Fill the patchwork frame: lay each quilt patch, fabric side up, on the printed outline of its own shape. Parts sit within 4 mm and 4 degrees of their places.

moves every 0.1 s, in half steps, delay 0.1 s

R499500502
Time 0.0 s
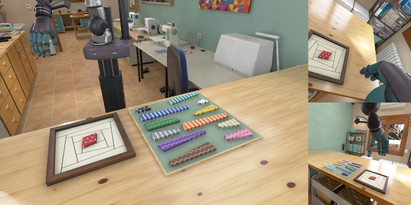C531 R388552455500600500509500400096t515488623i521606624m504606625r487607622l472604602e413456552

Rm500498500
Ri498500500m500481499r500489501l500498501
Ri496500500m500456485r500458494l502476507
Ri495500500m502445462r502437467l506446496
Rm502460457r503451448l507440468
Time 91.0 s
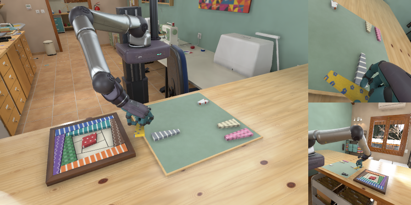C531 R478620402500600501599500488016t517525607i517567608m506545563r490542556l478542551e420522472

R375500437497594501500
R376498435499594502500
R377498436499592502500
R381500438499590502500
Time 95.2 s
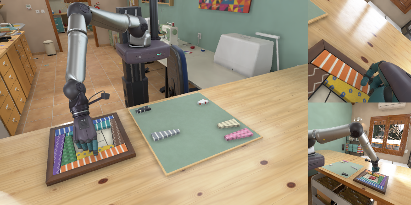C531 R443625380502600501538500408023t516520607i516572608m506544565r490541557l478541552e423515471

R646468522500502500500m500500506l500499503
R657484524500502500500m500500505r500500502l500500502
R660494526500504500500m500500504r500500502l501500502
R660496526
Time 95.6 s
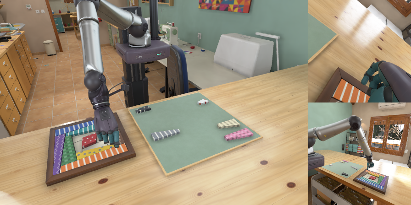C531 R467620383502600501537500407025t516519607i516574608m506544572r490541563l478539556e439504466

R661496524499504502500r500500502l500500502
R661498524m500500501r500500502l500500502
R661498524
R661498524499502502500
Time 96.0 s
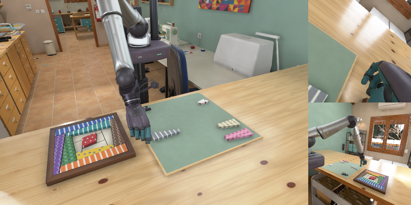C531 R495620387501600500535500406025t516519607i516574608m506544574r490541565l479539559e464498461

R661496524499504502500
R661498524
R661496524
R661496522500502500500
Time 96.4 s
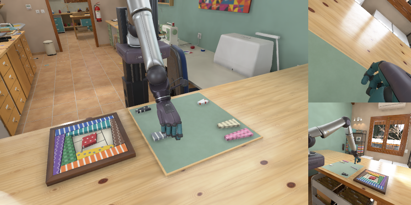C531 R522620391501600500534500406025t516519607i516574608m506544574r490541566l479539559e493496462

R661498524500504500500
R661498524
R661498524497504501500
R661498524
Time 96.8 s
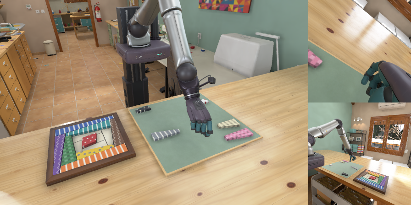C531 R550620394501600501532501405025t516519607i516574608m506544574r490541566l479539559e522500473

R661500524499502502500
R657504524499502502500
R630516521
R596526517
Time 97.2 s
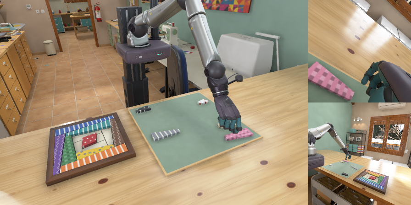C531 R577621398500600500530500405025t516519607i516574608m506544574r490541566l479539559e545513488

R553522509
hold
hold
hold
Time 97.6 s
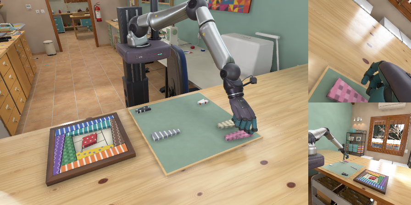C531 R587624399500600500530500405025t516519607i516574608m506544574r490541566l479539559e549519491

hold
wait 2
R493500500
R491498499
hold
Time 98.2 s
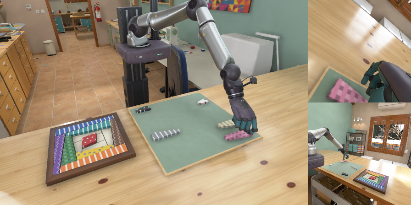C531 R587625399500600500530500405025t516519607i516574608m506544574r490541566l479539559e549519490

hold
hold
R497500501
R497514501
R496530502
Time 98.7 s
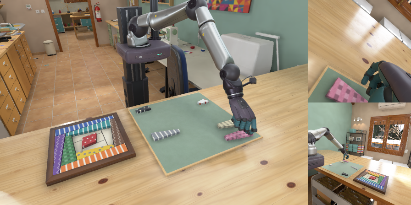C531 R586625399500600500530500405025t516519607i516574608m506544574r490541566l479539559e549519490

R498534503
R498530503
R499518502
R497512501
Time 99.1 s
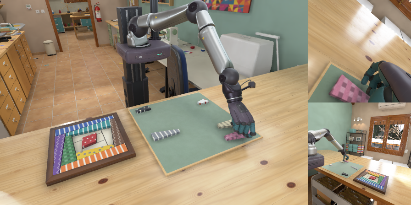C531 R587630399500600500530500405025t516519607i516574608m506544574r490541566l479539559e550523489

R497506501
hold
hold
Rt501505500i501495500
